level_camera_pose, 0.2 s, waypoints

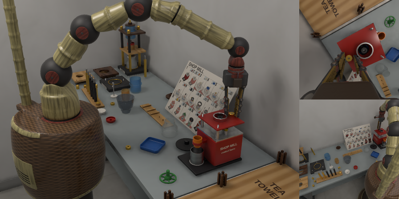R 335 691 1326, -1 100 0, -100 -1 -3, 30. Camera 907, -1 43 90, 100 2 0
R584673581499600500400499497030

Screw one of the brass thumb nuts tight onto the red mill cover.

R584673581500600500411500455018
